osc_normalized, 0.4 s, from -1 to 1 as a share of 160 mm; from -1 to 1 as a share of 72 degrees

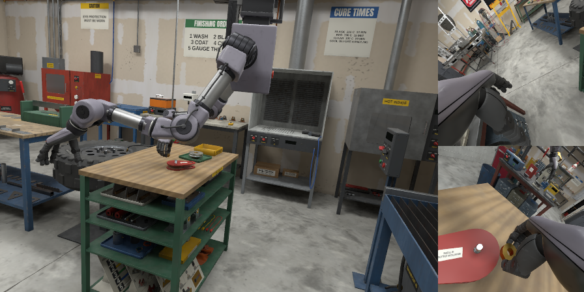R 486 -357 84, -1 0 -100, 9 100 -1, 30, tips 15 25 124, 23 71 125, 5 70 125, -12 65 122, -32 66 109. L 592 424 220, 0 0 -100, -100 0 0, 96, tips 15 12 123, 26 -105 124, 5 -106 125, -16 -106 122, -40 -102 103. Base. Camera -73 1285 536, 14 -97 -21, -98 -16 9

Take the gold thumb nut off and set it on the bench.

[0.307, 0.031, -0.070, 0.000, 0.001, -0.471, 0.68, 0.000, 0.000, 0.000, 0.000, 0.000, 0.000, 0.000, 0.000, 0.000, 0.000, 0.000, 0.000, 0.000, 0.000, 0.000, 0.000, 0.000, 0.000, 0.000, 0.000, 0.000, -1.00, 0.000, 0.000, 0.000, 0.000, 0.000, 0.000, 0.000, 0.000, 0.000, 0.000, 0.000, 0.000, 0.000, 0.000, 0.000, 0.000, 0.000, 0.000]
